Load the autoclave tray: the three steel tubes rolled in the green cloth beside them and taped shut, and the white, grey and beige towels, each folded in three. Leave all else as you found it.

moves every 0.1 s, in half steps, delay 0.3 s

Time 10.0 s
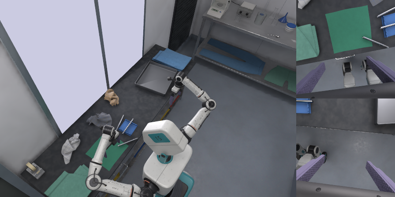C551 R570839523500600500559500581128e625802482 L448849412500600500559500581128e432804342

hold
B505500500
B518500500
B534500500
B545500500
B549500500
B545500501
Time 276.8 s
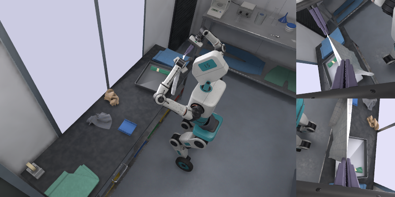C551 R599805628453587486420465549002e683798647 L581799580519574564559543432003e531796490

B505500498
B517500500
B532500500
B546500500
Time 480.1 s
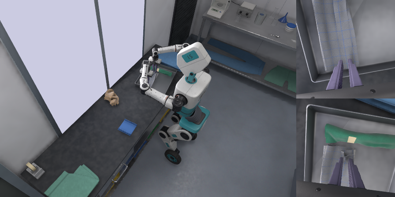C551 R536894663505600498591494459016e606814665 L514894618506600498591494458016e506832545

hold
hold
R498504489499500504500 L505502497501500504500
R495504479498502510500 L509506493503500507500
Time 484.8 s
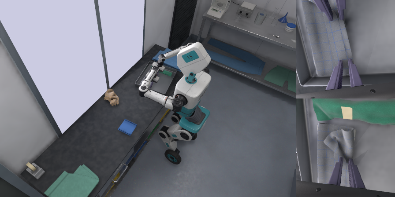C551 R534903647477597490588516456017e619818671 L521905615485599507590516459017e503835540

R496500501497498493505 L496500501497500493505
R494502501499500496500 L494502501497500495500
R495502503499500496505 L493502503499500496505
R495502503 L493500503
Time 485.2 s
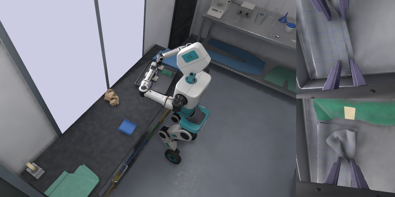C551 R533903647483598487590510457027e616819670 L520905616491599505591510459027e504836541

R493502503498500498505 L493500503498500498505
R493502503498500498500 L495502503498500498500
R493504503498498498505 L495504503498500498505
L496504501
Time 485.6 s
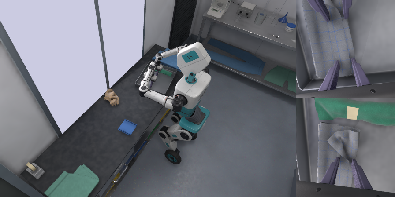C551 R532904647486598486590507457037e613819669 L518906616494600503591507459037e504837541

R496502501500500500505 L496504501500500500505
R493500503 L493504503
R493502503500500498505 L493504503500500498505
R493502503 L493504503
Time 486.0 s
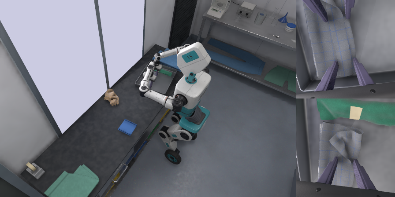C551 R530904648488598485591505458047e611820668 L517906617496600502591505458047e505837542

R496502501500500500505 L493504503500500500505
R495502503500500500500 L493504503
R495502503498500498505 L493502503498500500505
R493502503 L493504503
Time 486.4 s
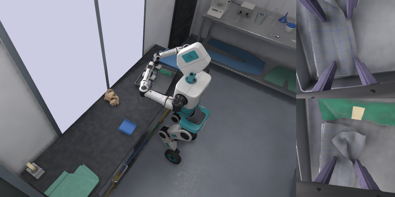C551 R529904648488598485591504458057e609820668 L516906617497600502591504459057e505837542

R493504503500500500505 L493502503500500500505
R495502503 L494502501
R495502503 L494504501
R493502503 L493504503
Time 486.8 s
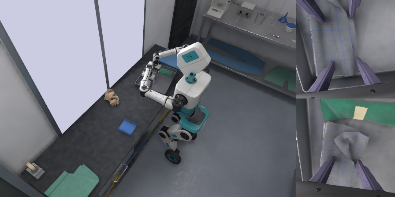C551 R528905649489598484591503458067e608821667 L515906618497600501591503458067e505837543

hold
hold
L498504500
hold
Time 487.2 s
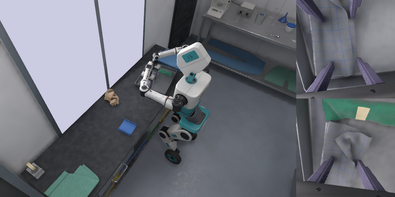C551 R527905649489598484590503458072e607821667 L514907618497600502591503458072e505837543

hold
R500494502500498500497 L498496500
R500484502 L498488500498498498497
R498476500 L498480500
R498472498 L500474500500500500500
R500474500 L500470500
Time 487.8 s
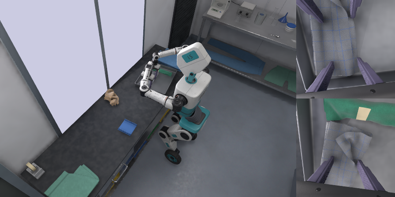C551 R527904649489598484591503458072e607821667 L513906618497600501591503458072e505837543

R500478500500500500492 L500468500
R502482502500498500500 L499464496500498502500
R504486503500494500492 L499460492502496502495
R507488507502488502500 L498456487501494504500
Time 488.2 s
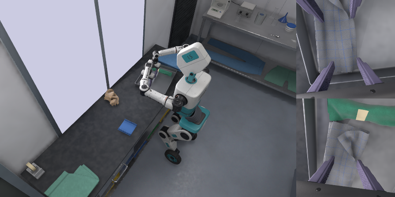C551 R526898649489598484591503458061e607819667 L513900618498600501591503459069e505835543

R510488510502484502491 L495456483503492507497
R516488513502480502500 L491464480503490507500
R516490513502478502491 L488474478503490505497
R518490513501476504500 L486484477505490505500
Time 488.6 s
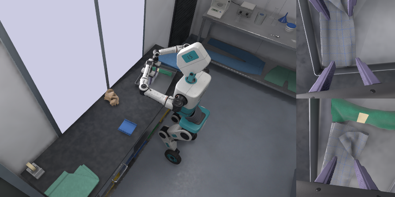C551 R528895650489598484593505464044e609818667 L513891616495600502592506462060e504831541

R520490516499474504491 L482494477506490503500e483494469
R520492516502472502500 L474498471506488501500e480496460
R520494516502472502492 L470500464508486499496e477500447
R520494514501472504500 L467500458510486500500
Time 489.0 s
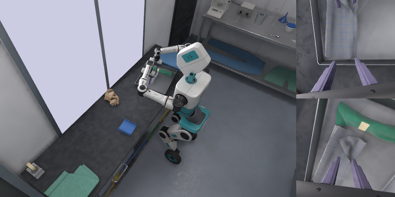C551 R531893653489598483598507481026e612818669 L510886611490599506595511470058e501828536

R520492516501474504491 L465498455513486498500
R518494513502478502500 L462498451513484496500
R514496511500480500492 L456500448515484496495
R511496508500484500500e504496501 L453498445515484496500
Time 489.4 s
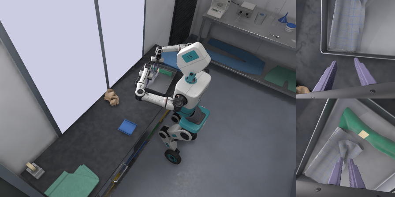C551 R535891656490598482600510500018e617818670 L504886604489599511597513479054e496828524

R507496507500488502500e504494501 L453498443517482495500
R503498505 L453498441517482495500
R502500502 L451500441517482495496
L449498441517482495500
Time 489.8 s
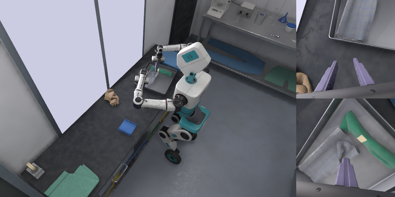C551 R538890659492598481598511516000e619818671 L494885591489597522599512494049e492831506

L449498441519484495497
L451498445519484495500
L453498445517484495500
L454498448517484497500
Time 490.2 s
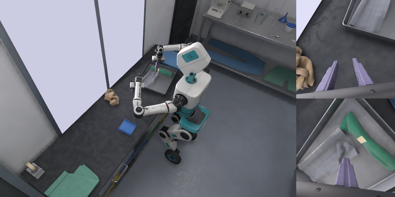C551 R539890660492598481598512518000e619818671 L485885580489594532599509508045e494834484

L454498450516484499496
L457498454514484498500
L460498459514486498500
L463498465514488498500
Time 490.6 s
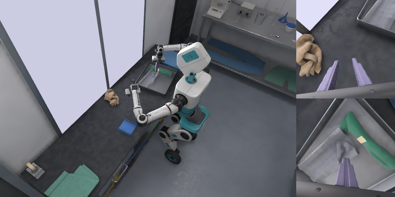C551 R539890660492598481598512517000e619818671 L473884566486588545597504522037e501835466

L467500470512488500496
L470504475510488502500
L469508479510488502500
L467516480510488504500
